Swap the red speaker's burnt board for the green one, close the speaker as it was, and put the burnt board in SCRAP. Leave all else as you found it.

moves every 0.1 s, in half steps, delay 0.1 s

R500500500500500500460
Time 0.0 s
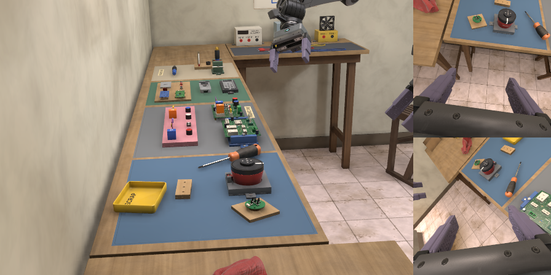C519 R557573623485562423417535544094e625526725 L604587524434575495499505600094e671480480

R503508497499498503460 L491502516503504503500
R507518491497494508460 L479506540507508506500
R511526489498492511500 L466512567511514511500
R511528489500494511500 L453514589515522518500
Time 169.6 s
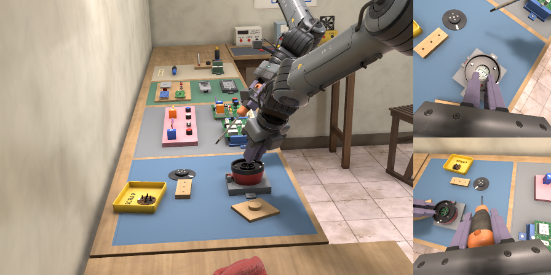C519 R523592582435571472461501592033e554508669 L522612538472583548586499551014e573519444

hold
hold
hold
hold
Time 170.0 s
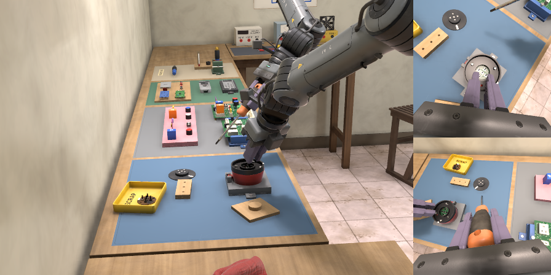C519 R523592582435571472461501592033e554508669 L522612538472583548586499551014e573519444

hold
hold
hold
hold
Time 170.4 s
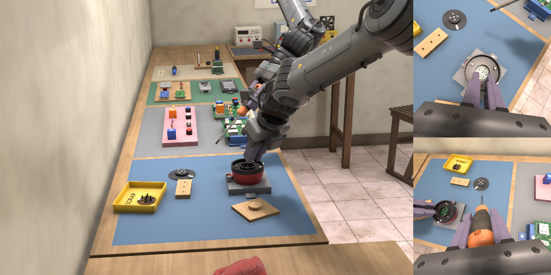C519 R523592582435571472461501592033e554508669 L522612538472583548586499551014e573519444

hold
hold
hold
hold
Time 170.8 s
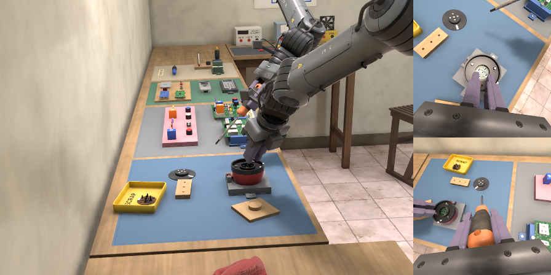C519 R523592582435571472461501592033e554508669 L522612538472583548586499551014e573519444

hold
hold
hold
hold
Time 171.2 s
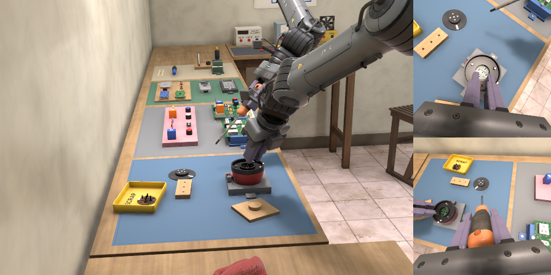C519 R523592582435571472461501592033e554508669 L522612538472583548586499551014e573519444

hold
hold
hold
hold
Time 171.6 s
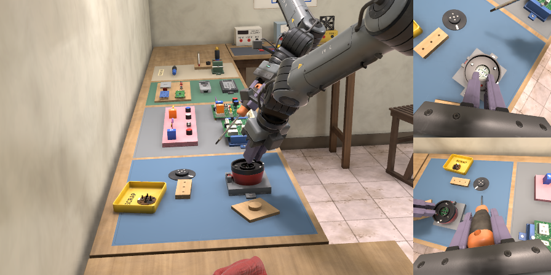C519 R523592582435571472461501592033e554508669 L522612538472583548586499551014e573519444

hold
hold
hold
hold
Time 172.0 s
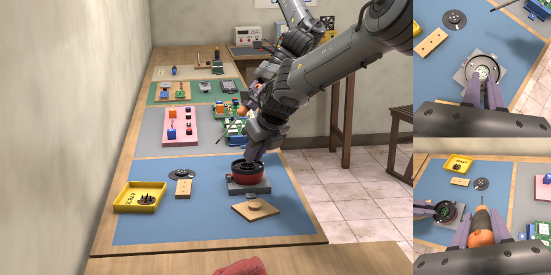C519 R523592582435571472461501592033e554508669 L522612538472583548586499551014e573519444

hold
hold
hold
hold
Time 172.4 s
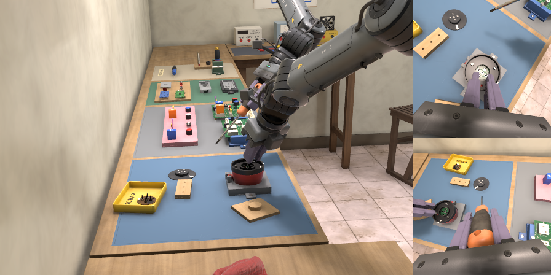C519 R523592582435571472461501592033e554508669 L522612538472583548586499551014e573519444

hold
hold
hold
hold
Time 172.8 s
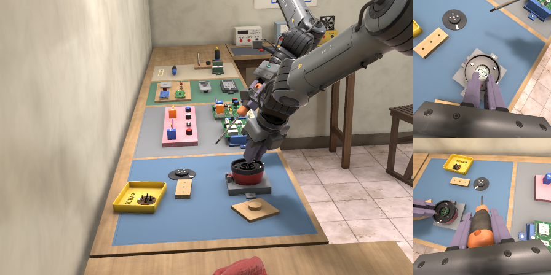C519 R523592582435571472461501592033e554508669 L522612538472583548586499551014e573519444

hold
hold
hold
hold
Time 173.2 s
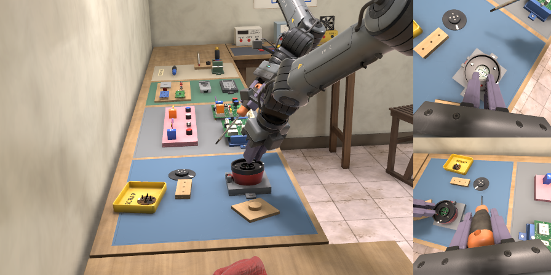C519 R523592582435571472461501592033e554508669 L522612538472583548586499551014e573519444

hold
hold
hold
hold
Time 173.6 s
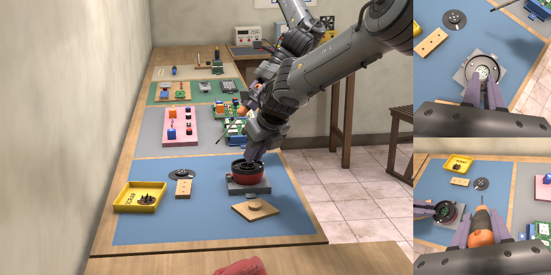C519 R523592582435571472461501592033e554508669 L522612538472583548586499551014e573519444

hold
L498510501491506495500e490506513
L499518503484510491500
L497518503484510493500
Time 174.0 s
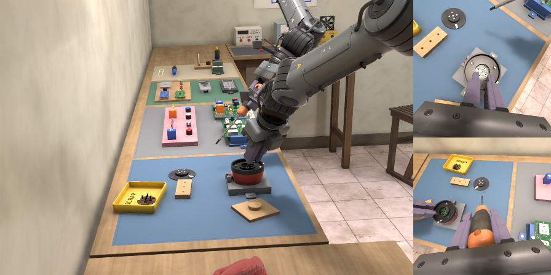C519 R523592582435571472461501592033e554508669 L522613538476586546588499548014e571520446

L500516500490506495500
L502514499495502498500
L500510500
hold
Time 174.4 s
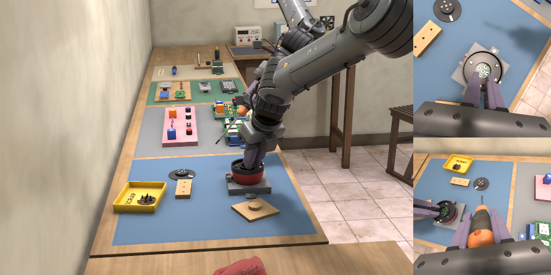C519 R523592582435571472461501592033e554508669 L522617539480589541589500545014e569521449

hold
hold
hold
hold
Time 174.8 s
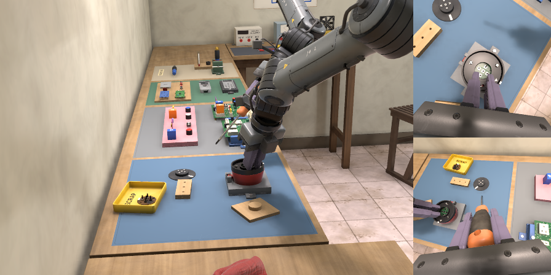C519 R523592582435571472461501592033e554508669 L522617539480589541589500545014e569521449

hold
hold
hold
hold
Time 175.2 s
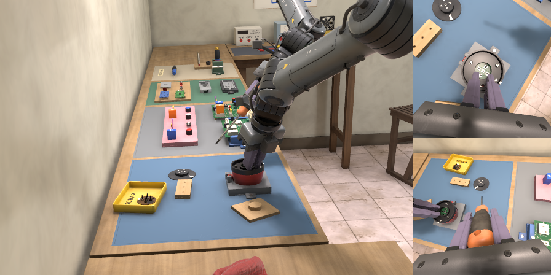C519 R523592582435571472461501592033e554508669 L522617539480589541589500545014e569521449

hold
hold
hold
hold
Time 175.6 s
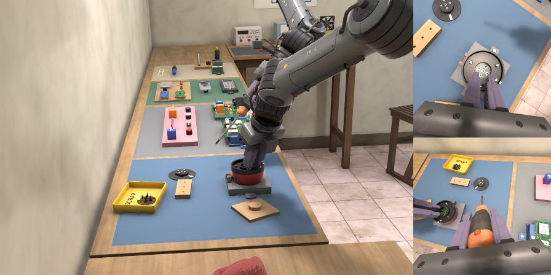C519 R523592582435571472461501592033e554508669 L522617539480589541589500545014e569521449

hold
hold
hold
hold
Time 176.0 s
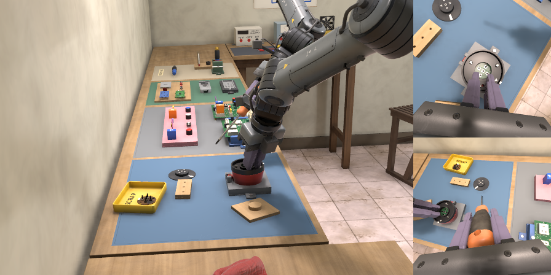C519 R523592582435571472461501592033e554508669 L522617539480589541589500545014e569521449

hold
L499500498500500500497
hold
L497500499
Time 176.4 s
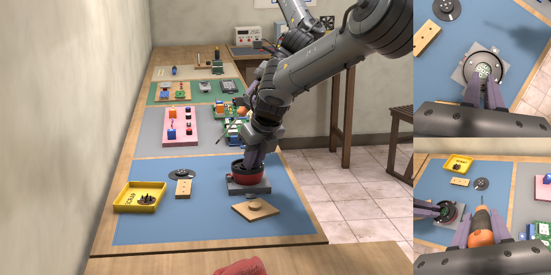C519 R523592582435571472461501592033e554508669 L522617538480589541589500545014e569521449

L497502499
hold
L500502500
L500504500
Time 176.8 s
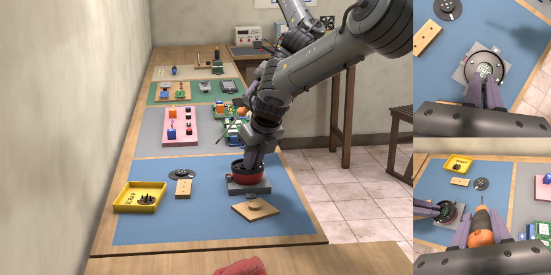C519 R523592582435571472461501592033e554508669 L522617538480589541589500545011e569521449

hold
L502502499
L501502502
L500502500
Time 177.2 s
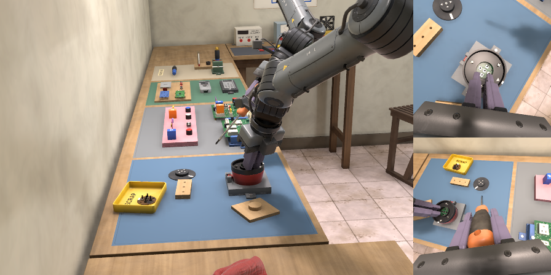C519 R523592582435571472461501592033e554508669 L522618538480589541589500545011e569521450

hold
hold
L500500500
hold
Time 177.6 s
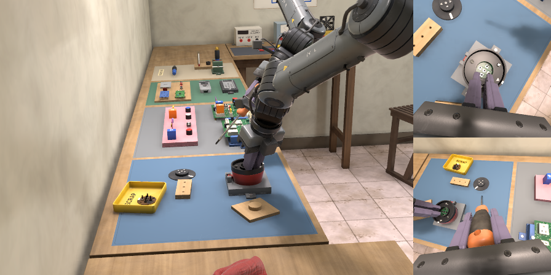C519 R523592582435571472461501592033e554508669 L522618538480589541589500545011e569521449

hold
hold
hold
hold
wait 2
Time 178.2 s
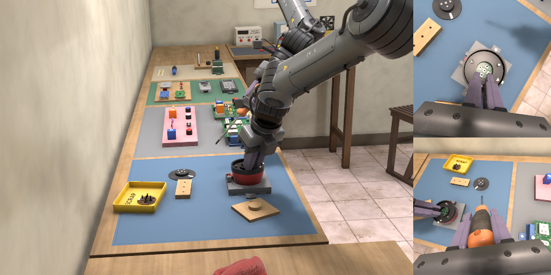C519 R523592582435571472461501592033e554508669 L522618538480589541589500545011e569521450

hold
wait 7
L501502502
hold
hold
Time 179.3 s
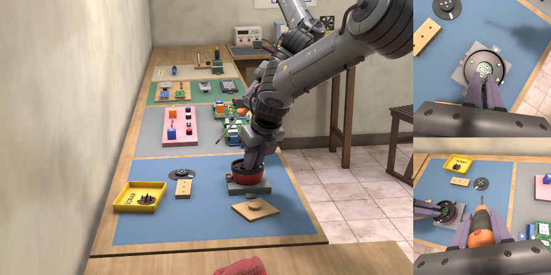C519 R523592582435571472461501592033e554508669 L522618538480589541589500545011e569521450

hold
L502500499500500500496
hold
L500502500
hold
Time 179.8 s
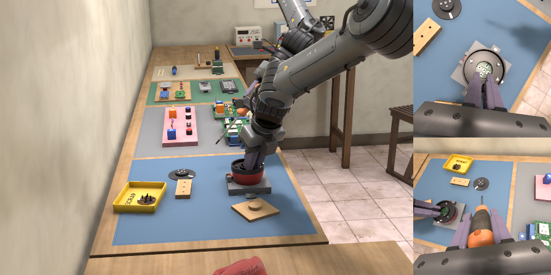C519 R523592582435571472461501592033e554508669 L522618538480589541589500545011e569521450

hold
hold
hold
hold
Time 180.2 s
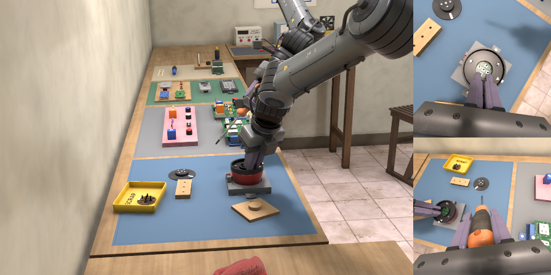C519 R523592582435571472461500592033e554508669 L522618538480589541589500545007e569521450

hold
hold
hold
hold
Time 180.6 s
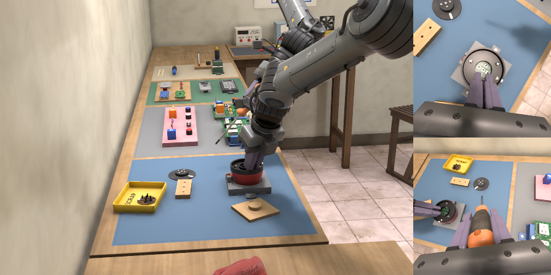C519 R523592582435571472461500592033e554508669 L522618538480589541589500545007e569521450

L500498500
L500496500
L500492500
L500492500
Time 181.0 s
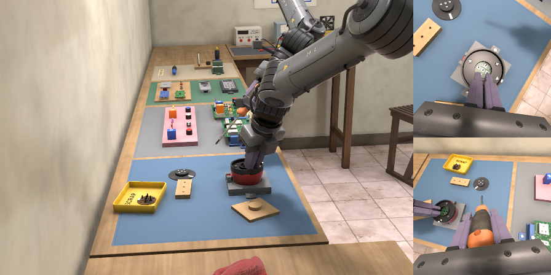C519 R523592582435571472461501592033e554508669 L522617538480589541589500545007e569521449

L500492500
L500492500
L500492500
L498492501
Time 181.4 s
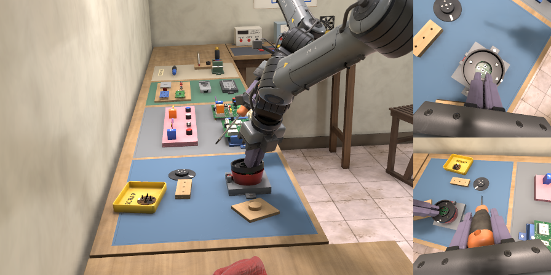C519 R523592582435571472461501592033e554508669 L522616538480589541589500545007e569520448

hold
L500498500
hold
hold
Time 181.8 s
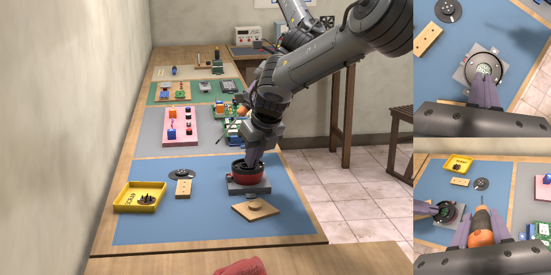C519 R523592582435571472461501592033e554508669 L522615538480589541589500545004e569520448

hold
hold
hold
hold
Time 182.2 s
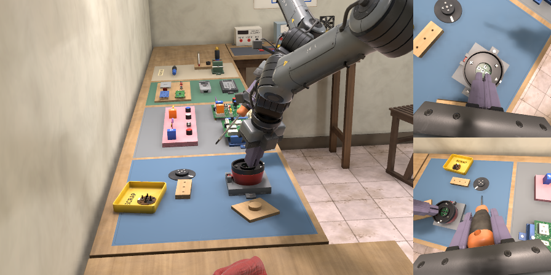C519 R523592582435571472461501592033e554508669 L522615538480589541589500545004e569520448

hold
hold
hold
hold
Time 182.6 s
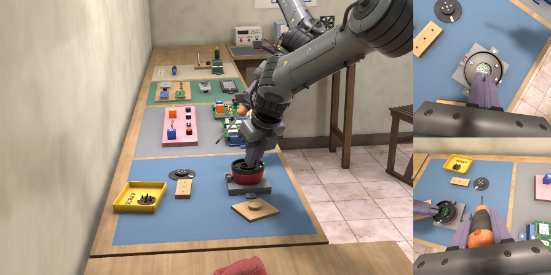C519 R523592582435571472461501592033e554508669 L522615538480589541589500545004e569520448

hold
hold
hold
hold
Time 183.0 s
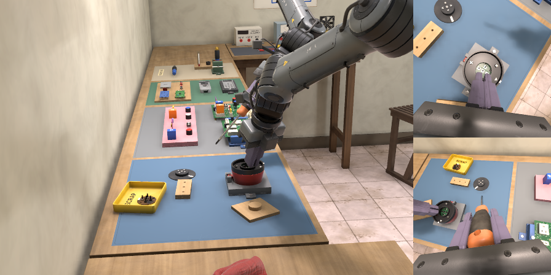C519 R523592582435571472461501592033e554508669 L522615538480589541589500545004e569520448

hold
hold
hold
hold
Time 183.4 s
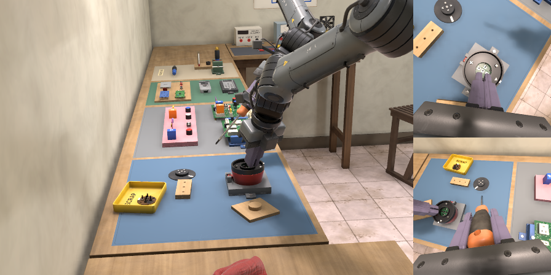C519 R523592582435571472461501592033e554508669 L522615538480589541589500545004e569520448

hold
hold
hold
hold
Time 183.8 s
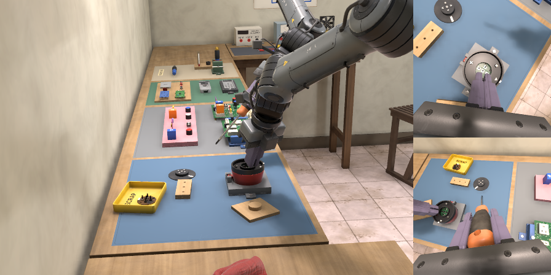C519 R523592582435571472461501592033e554508669 L522615538480589541589500545004e569520448

hold
hold
hold
hold
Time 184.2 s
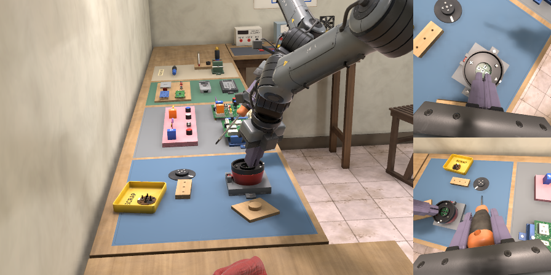C519 R523592582435571472461501592033e554508669 L522615538480589541589500545004e569520448

hold
hold
hold
hold
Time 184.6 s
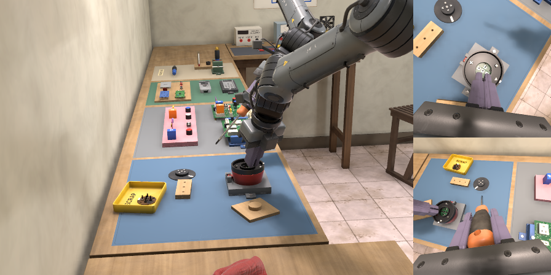C519 R523592582435571472461501592033e554508669 L522615538480589541589500545004e569520448

hold
hold
hold
hold
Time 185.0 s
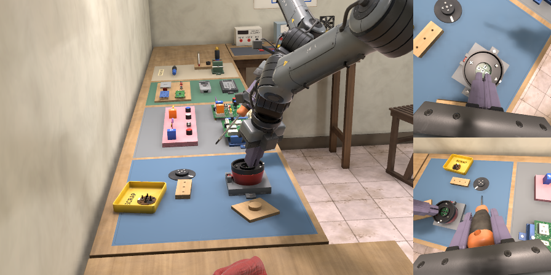C519 R523592582435571472461501592033e554508669 L522615538480589541589500545004e569520448

hold
hold
hold
hold
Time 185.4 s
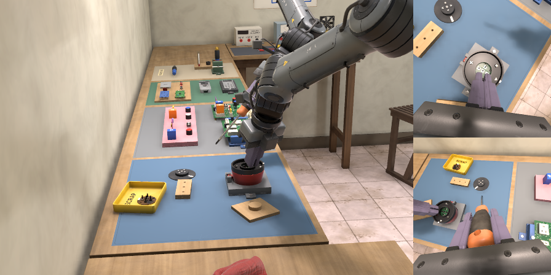C519 R523592582435571472461501592033e554508669 L522615538480589541589500545004e569520448

hold
hold
hold
hold
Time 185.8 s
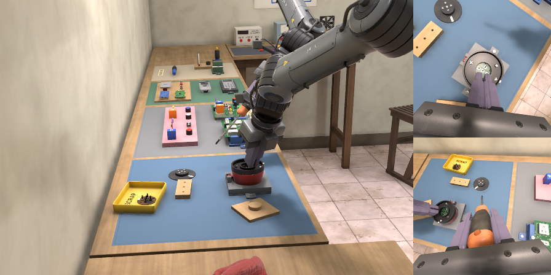C519 R523592582435571472461501592033e554508669 L522615538480589541589500545004e569520448

hold
hold
hold
hold
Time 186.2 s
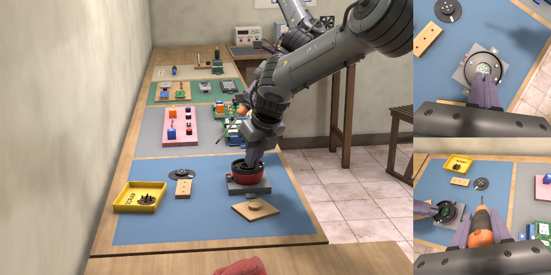C519 R523592582435571472461501592033e554508669 L522615538480589541589500545004e569520448

hold
hold
hold
hold
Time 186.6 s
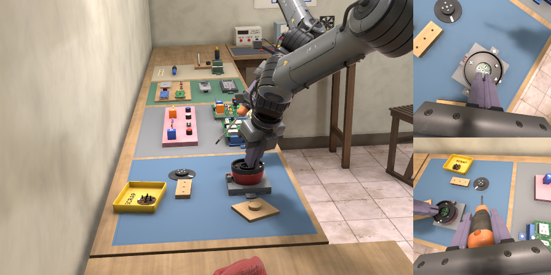C519 R523592582435571472461501592033e554508669 L522615538480589541589500545004e569520448

hold
hold
hold
hold
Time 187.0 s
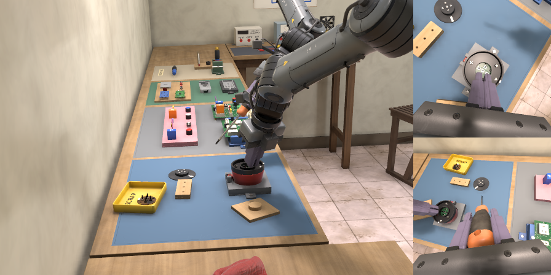C519 R523592582435571472461501592033e554508669 L522615538480589541589500545004e569520448

hold
hold
hold
hold
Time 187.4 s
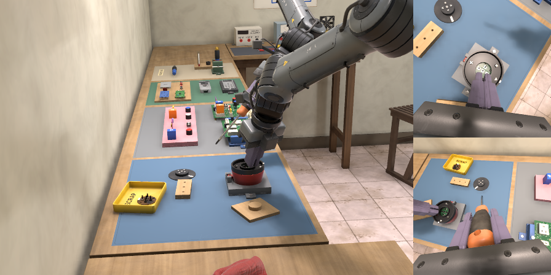C519 R523592582435571472461501592033e554508669 L522615538480589541589500545004e569520448

L500500500500500500515
hold
hold
hold
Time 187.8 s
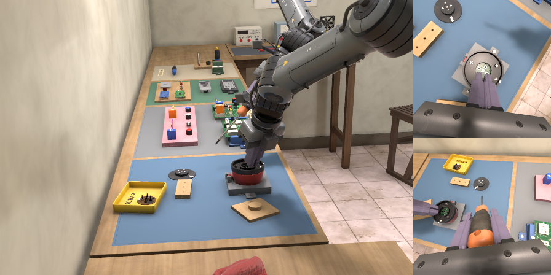C519 R523592582435571472461501592033e554508669 L522615538480589541589500545009e569520448

hold
hold
hold
hold
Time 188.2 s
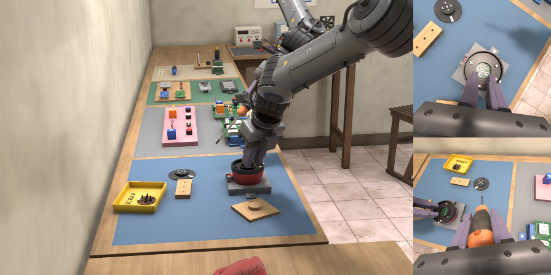C519 R523592582435571472461501592033e554508669 L522615538480589541589500545019e569520448

hold
hold
L499500498
hold
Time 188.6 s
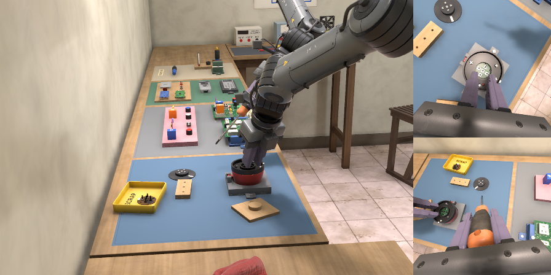C519 R523592582435571472461501592033e554508669 L522615538480589541589500545019e569520448

hold
hold
hold
hold
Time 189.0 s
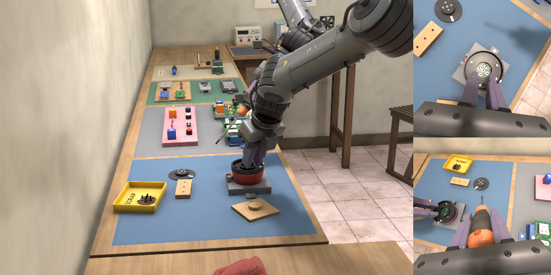C519 R523592582435571472461501592033e554508669 L522615538480589541589500545019e569520448

hold
hold
hold
hold
